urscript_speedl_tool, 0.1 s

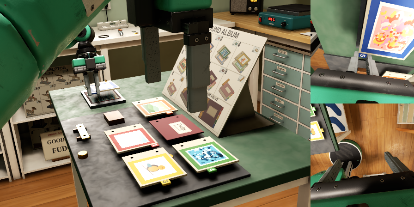R 12 141 419, 0 100 0, 40 0 -92, 110. L -242 417 1216, 12 93 -34, 94 1 35, 19. Camera 474, -2 36 93, 100 6 0

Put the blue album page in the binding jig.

speedl(in_tool([0.000, 0.000, 0.000, 0.00, 0.00, 0.00]), a=5) # right
rq_move(0) # right
speedl(in_tool([0.005, -0.001, 0.005, 0.00, 0.00, 0.00]), a=5) # left
rq_move(255) # left
